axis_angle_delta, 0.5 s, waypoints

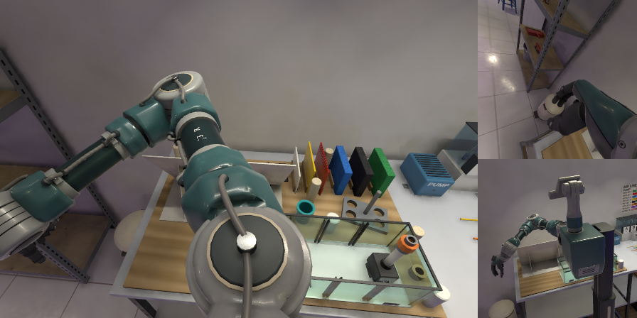R 507 -259 241, 11 10 -99, 73 -68 2, 31, tips 15 23 125, 24 69 126, 7 69 125, -10 40 66, -21 39 59. Base. Head -83 44. Camera 63 -87 720, 8 -71 -70, -99 -12 0

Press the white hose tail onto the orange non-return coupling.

position: 0.2 -12.4 -1.7; rotation: -0.15 0.15 -0.98 5.1; gripper: 1.4; thumb: 0.1 1.3 -0.3; index: -0.1 -0.7 -0.1; middle: -0.1 -0.6 -0.1; ring: 0.0 0.0 -0.3; little: 0.0 0.0 -0.2
base: 0.0 0.0 0.0
head: 0.1 0.0
